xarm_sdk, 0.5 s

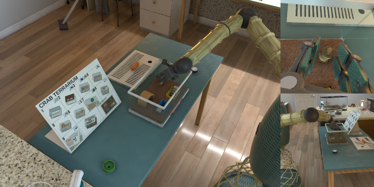R 776 -161 99, 60 -21 -77, -34 -94 0, 38. Base. Camera 303 890 1102, 36 -61 -71, -86 -51 0
arm.set_servo_cartesian([776.2, -161.5, 99.1, -179.8, -39.4, -20.0])
arm.set_gripper_position(290)
base.move(0.0, 0.0, 0.0)

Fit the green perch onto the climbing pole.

arm.set_servo_cartesian([770.2, -130.6, 201.2, -180.1, -39.0, -8.9])
arm.set_gripper_position(351)
